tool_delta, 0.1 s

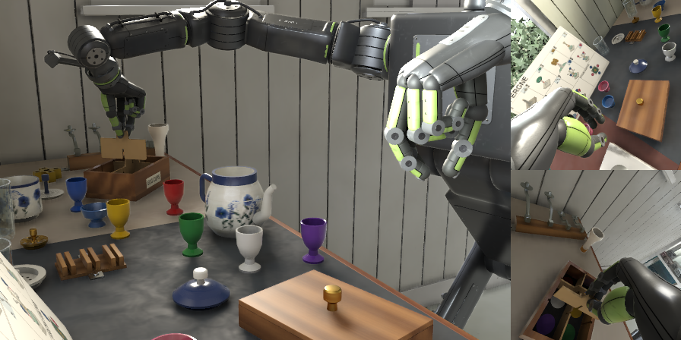R -293 226 1253, 3 100 9, 31 -9 95, 0, tips 15 40 124, 23 53 125, 6 53 125, -10 42 56, -22 41 51. L 167 131 534, 0 100 0, 100 0 -5, 13, tips 15 -33 125, 24 -60 125, 6 -61 126, -10 -40 66, -21 -39 60. Base. Camera 363, 0 25 97, 100 1 0

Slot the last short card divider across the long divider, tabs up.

R501494511500501500500t502516494i498491497m499493496r500500500l501499501 L500500500500500500501t500500500i500500500m500500500r500500500l500500500 B500500500
